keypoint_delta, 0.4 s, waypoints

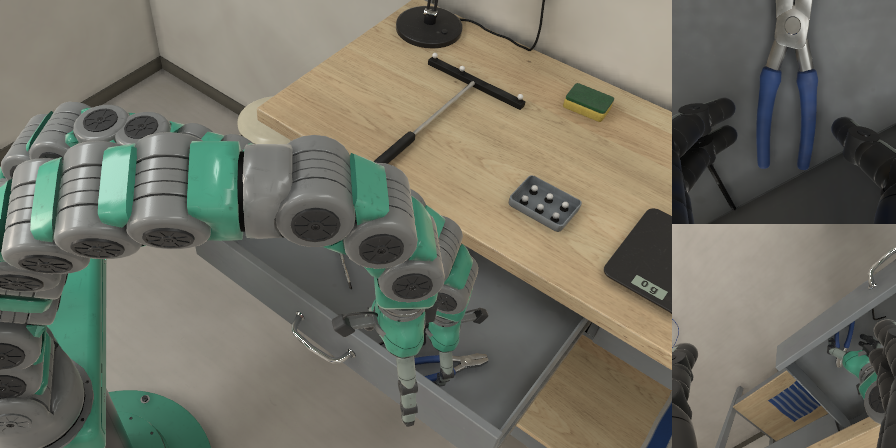R 91 871 509, 0 100 0, -24 0 97, 126, tips 0 -75 146, 12 74 147, -12 74 147. L 206 1195 715, 1 100 0, 20 0 -98, 71, tips 0 45 146, 12 -44 147, -12 -44 147. Camera 1236, 1 75 66, 100 -2 0

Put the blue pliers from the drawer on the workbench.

R500500500 L500525499495501521503500480t500486499i500512499m500512499
